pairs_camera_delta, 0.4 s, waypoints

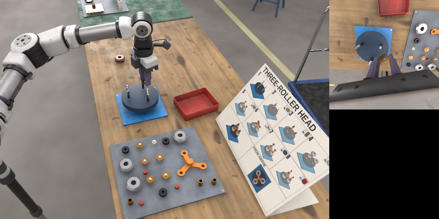R -72 -112 1024, 0 70 72, 56 60 -58, 26. Base. Camera 842, 1 -69 -72

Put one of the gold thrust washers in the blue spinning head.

position x=-20 y=-70 z=+64 rotation rx=+0.3 ry=-11.0 rz=-11.6 grip=-8 | base forward=+0 left=+0 turn_left=+0.0
